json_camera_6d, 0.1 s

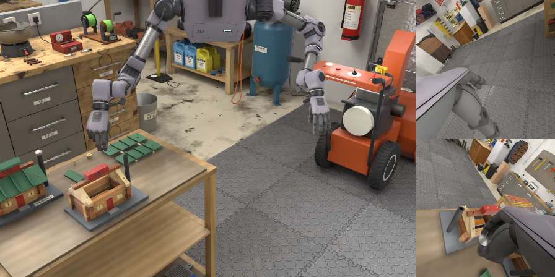R -403 28 1629, 1 87 49, -5 49 -87, 20, tips 15 30 124, 22 66 125, 5 65 125, -12 42 56, -28 39 52. L 491 -57 1938, 1 87 49, -7 -49 87, 96, tips 15 12 123, 26 -105 124, 5 -106 125, -16 -106 122, -40 -102 103. Base. Camera 1755, -1 -87 -49
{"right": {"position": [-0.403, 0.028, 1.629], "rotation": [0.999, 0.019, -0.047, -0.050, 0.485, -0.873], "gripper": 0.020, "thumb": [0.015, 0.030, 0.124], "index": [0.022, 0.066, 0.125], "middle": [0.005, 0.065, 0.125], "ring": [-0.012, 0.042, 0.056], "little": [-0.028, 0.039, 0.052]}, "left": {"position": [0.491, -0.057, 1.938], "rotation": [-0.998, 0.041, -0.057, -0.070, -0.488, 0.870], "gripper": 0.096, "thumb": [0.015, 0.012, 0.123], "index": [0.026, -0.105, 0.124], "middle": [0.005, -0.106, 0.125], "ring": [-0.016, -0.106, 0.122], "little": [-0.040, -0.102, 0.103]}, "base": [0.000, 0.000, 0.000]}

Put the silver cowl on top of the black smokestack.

{"right": {"position": [-0.360, 0.026, 1.597], "rotation": [0.999, 0.017, -0.046, -0.048, 0.486, -0.873], "gripper": 0.005, "thumb": [0.017, 0.049, 0.118], "index": [0.021, 0.057, 0.122], "middle": [0.005, 0.057, 0.121], "ring": [-0.011, 0.041, 0.057], "little": [-0.027, 0.039, 0.052]}, "left": {"position": [0.491, -0.057, 1.938], "rotation": [-0.998, 0.039, -0.058, -0.070, -0.488, 0.870], "gripper": 0.096, "thumb": [0.015, 0.012, 0.123], "index": [0.026, -0.105, 0.124], "middle": [0.005, -0.106, 0.125], "ring": [-0.016, -0.106, 0.122], "little": [-0.040, -0.102, 0.103]}, "base": [0.000, 0.000, 0.000]}
